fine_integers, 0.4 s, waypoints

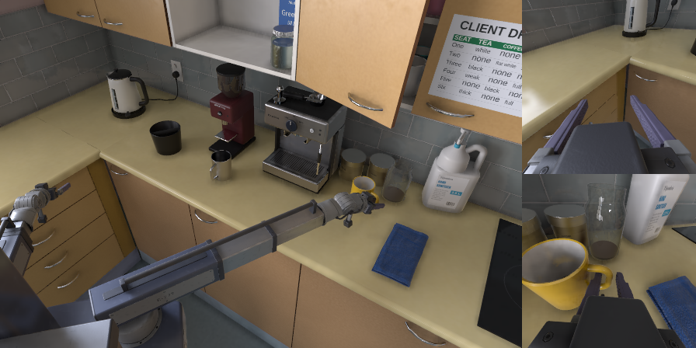R 349 -1039 954, 36 -79 -50, -91 -42 0, 26. L 680 171 965, 89 0 -46, 0 -100 0, 80. Camera -498 -420 1906, 75 -15 -65, -20 -98 0
34878,-103917,95409,19662,-12625,11319,2600,67976,17064,96498,-26835,39,-16302,8000

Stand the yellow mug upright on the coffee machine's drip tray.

34885,-103916,95433,19674,-12628,11310,0,67973,17063,96455,-26803,37,-16352,8000
